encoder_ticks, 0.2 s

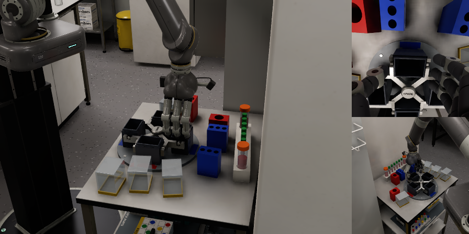R joints -31 45 -17 102 8 41 58, 586 161 944, 1 -3 -100, 43 -90 3, 84, tips 0 -55 176, 30 52 178, 0 52 178, -30 52 178. Torso joints 886. Base. Camera 1343 -735 1637, -57 65 -50, 76 65 -2
1695,2560,1855,3212,2135,2511,2706,84,0,-55,176,30,52,178,0,52,178,-30,52,178,886,0,0,2048

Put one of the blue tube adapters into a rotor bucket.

1692,2555,1852,3212,2130,2519,2705,85,0,-55,176,30,53,178,0,52,178,-30,53,178,886,0,0,2048
